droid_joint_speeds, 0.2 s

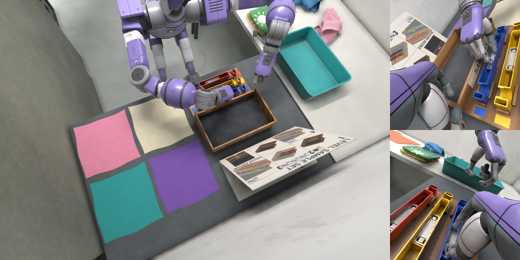R joints 125 10 -74 65 120 -75 -42, 537 117 52, -22 13 -96, -14 98 17, 17, tips 16 24 124, 15 69 126, 6 44 74, -10 40 66. L joints -7 105 63 111 103 -64 1, 522 282 107, 2 3 -100, -83 56 0, 14, tips 17 -26 107, 17 -67 108, 7 -44 74, -10 -40 66. Torso joints 209. Base. Camera 938 -177 933, -29 13 -95, 30 95 4

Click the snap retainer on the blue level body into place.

[-0.01, 0.13, 0.01, 0.30, -0.13, 0.19, 0.02, 0.80, 0.000, 0.000, 0.000, 0.000, 0.000, 0.000, 0.000, 0.000, 0.000, 0.000, 0.000, 0.000, 0.00, 0.00, 0.00, 0.00, 0.00, 0.00, 0.00, 0.85, 0.000, 0.000, 0.000, 0.000, 0.000, 0.000, 0.000, 0.000, 0.000, 0.000, 0.000, 0.000, 0.000, 0.000, 0.000, 0.00]
